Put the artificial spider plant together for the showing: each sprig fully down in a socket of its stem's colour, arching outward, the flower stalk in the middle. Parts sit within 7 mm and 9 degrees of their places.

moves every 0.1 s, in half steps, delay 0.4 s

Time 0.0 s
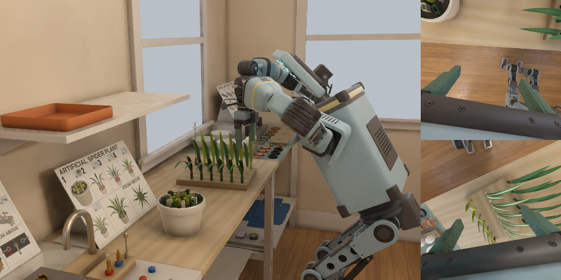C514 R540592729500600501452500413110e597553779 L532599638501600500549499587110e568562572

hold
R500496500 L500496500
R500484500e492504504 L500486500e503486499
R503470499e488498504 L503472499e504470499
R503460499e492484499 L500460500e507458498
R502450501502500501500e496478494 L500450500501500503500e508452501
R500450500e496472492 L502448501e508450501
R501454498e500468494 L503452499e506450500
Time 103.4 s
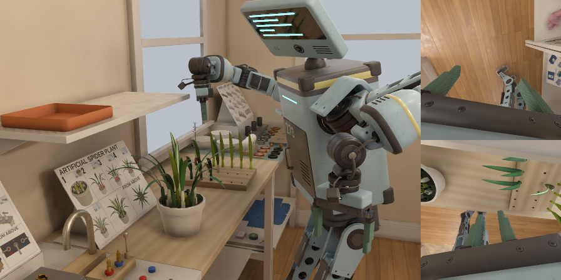C514 R493585685506600498506502600026e537547740 L573616476500600499428500569110e637520484

R499528591499572497500
R491534595498576499500
R482540596501580498500
R473544603501588498500
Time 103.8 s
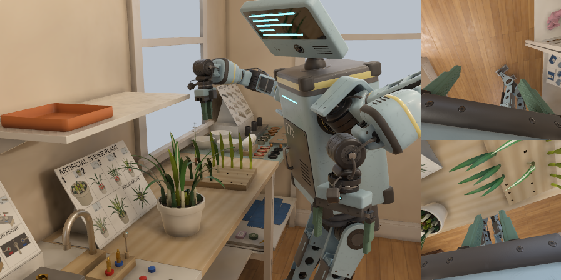C514 R495589703506600494553502585031e552552748 L573616476500600499428500569110e637520484

R465548602500590500500
R463548597500584500500
R463544584502572501500
R467538567502558501500
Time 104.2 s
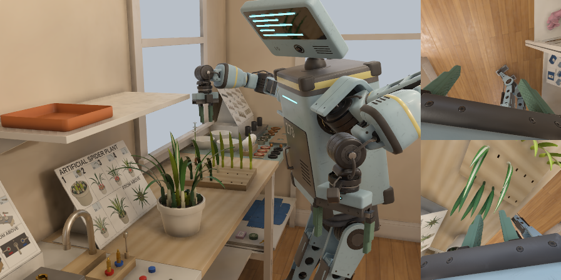C514 R492597724503599490592501539031e563556752 L573616476500600499428500569110e637520484

R475530544502542501500
R484520526502526501500
R491512514500514500500
hold
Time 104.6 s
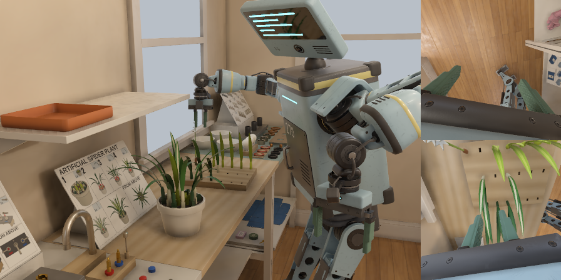C514 R485607744497599490598501480031e564558752 L573616476500600499428500569110e637520484

hold
hold
R498516499
R499532497
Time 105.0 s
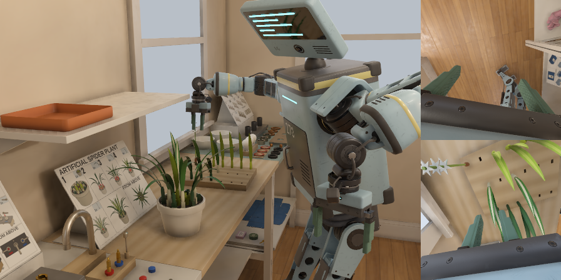C514 R482611750495599491593501463031e562558752 L573616476500600499428501569110e637520484

R498550495
R498560495
R497562497
R497556497
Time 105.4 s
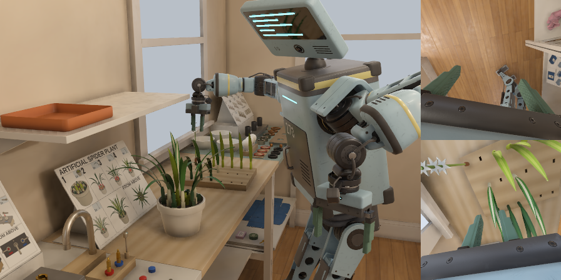C514 R482613750495599491593501463031e561558752 L573616476500600499428500569110e637520484

R497544497
R499532497
R500518500
R500510500
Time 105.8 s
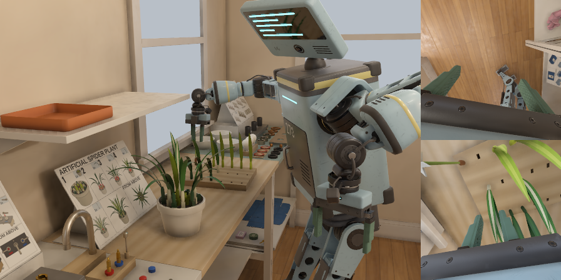C514 R481626748495599491593501463031e560560752 L573616476500600499428501569110e637520484

hold
hold
R500500500502500501492
hold
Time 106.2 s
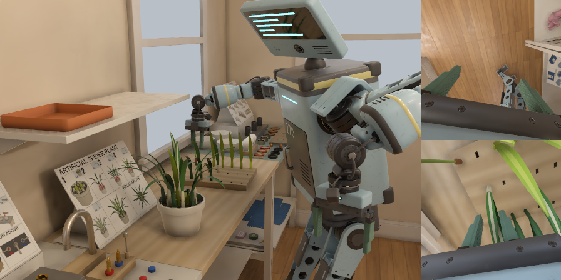C514 R481632748495599491593501463031e559561751 L573616476500600499428501569110e637520484

R500500500500500500492
hold
R500500500500500500493
hold
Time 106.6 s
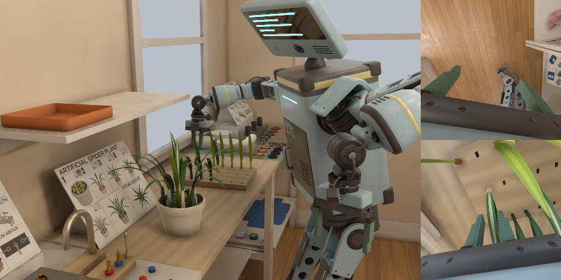C514 R481633748495600492593501463023e559561751 L573616476500600499428501569110e637520484

R500498500
R500492500
R500484500500500500493
R500474500
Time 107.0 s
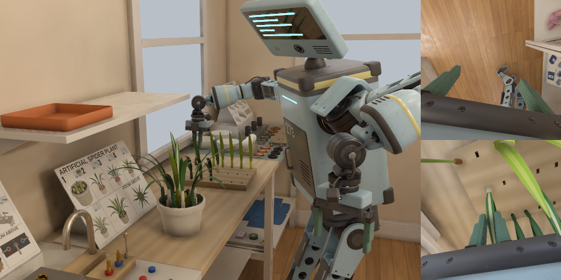C514 R481633748495600491593501463016e559561751 L573616476500600499428501569110e637520484

R500468500
R500470500
R500476500
R501488498
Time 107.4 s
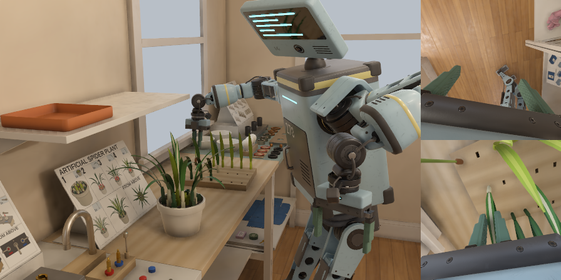C514 R481630748495600491593502463015e559561751 L573616476500600499428501569110e637520484

hold
R500500500
hold
R500498500500498500500
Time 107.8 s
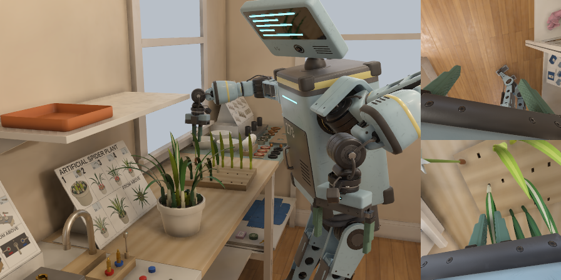C514 R481624748495600492593502463015e560560752 L573616476500600499428501569110e637520484

R503490497500494500500
R505480491500488500500
R511468481500478500500
R515458469498466499500
R523444455498448499500
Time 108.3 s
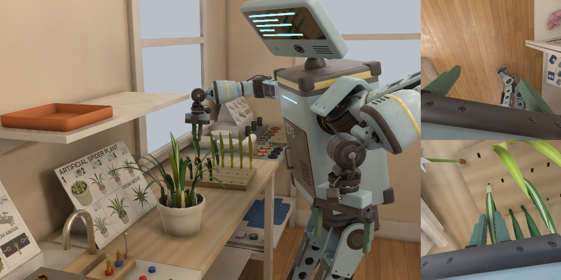C514 R481624748495600492593501464015e560560752 L573616476500600499428501569110e637520484

R529434438500430500500
R533428427500420500500
R534428419498414499500
R529434413498412499500
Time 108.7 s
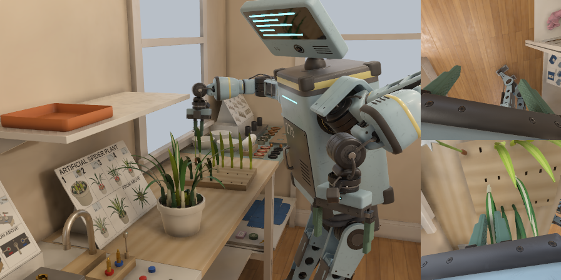C514 R483617744497599491598501480015e562559752 L573616476500600499428501569110e637520484

R526440411500414500500
R519450420501424498500
R515460424499432497500e460484488
R511468423498434499500
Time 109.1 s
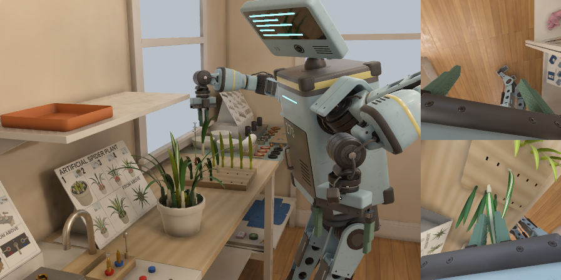C514 R491600726503599490589502545015e563557752 L573616476500600499428501569110e637520484

R506470424498436499500
R503478429499440497500
R501482432500446500500
R499486434500448500500
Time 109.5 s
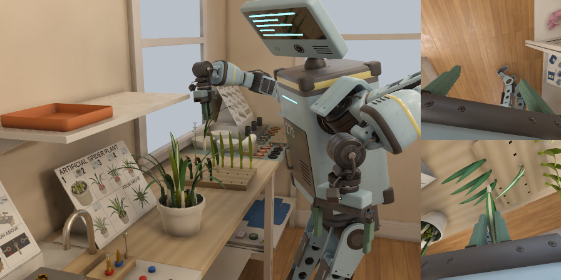C514 R495590708508599494550501586015e556555750 L573616476500600499428501569110e637520484

R496488428498444499500e446484468
R493492419498436499500e437482458
R490494409500430500500e431480449
R486498399500424500500e427470437
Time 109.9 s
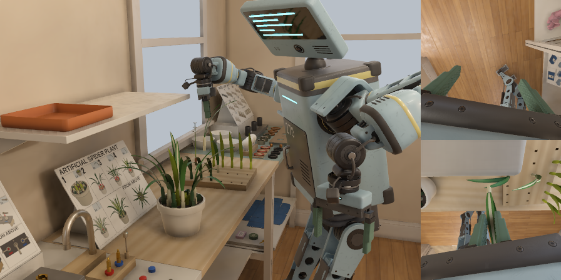C514 R496585693510599498507501600015e545552746 L573616476500600499428501569110e637520484

R482498391498416499500e429456425
R479504388500412500500e429464415
R475508387499412502500e433470408
R471514387500410500500e440474402
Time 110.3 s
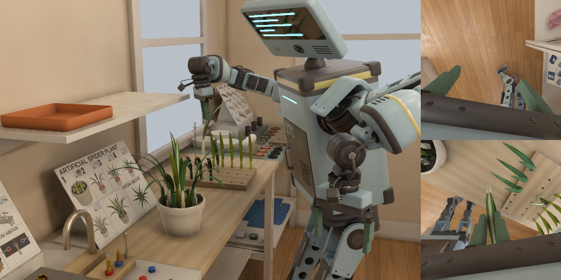C514 R494583674511599504457501590015e531549736 L573616476500600499428501569110e637520484

R466516390500410500500e447486400
R459518396497412501500e454502403
R456522403498414499500e461512409
R455520420499422502500
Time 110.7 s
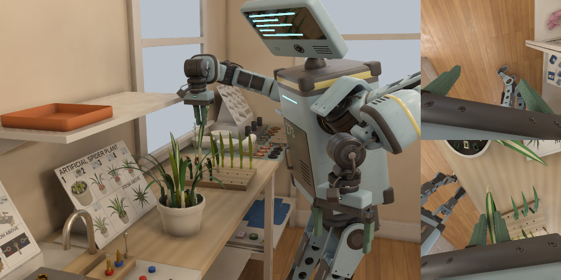C514 R489585649507599510410502543015e515541717 L573616476500600499428501569110e637520484

R455518437499432502500
R453514453497440501500
R452518463500444500500
R444520467499442502500
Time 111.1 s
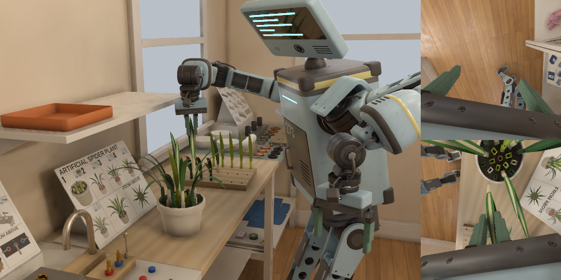C514 R481589626500599513403503478015e505540695 L573616476500600499428501569110e637520484

R437522469499438502500
R440524478500442500500
R447524487500450500500
R461518496497466501500
